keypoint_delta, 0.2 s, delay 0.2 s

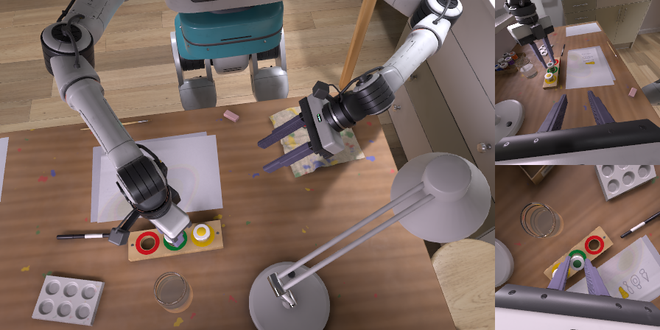R -174 816 278, 0 100 0, -77 0 64, 35. L 36 757 437, -75 64 -13, -18 0 98, 52. Base. Camera 1629, -1 88 48, 100 1 0

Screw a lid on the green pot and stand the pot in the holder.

R500503500493500507508500494 L500500500 B500500500
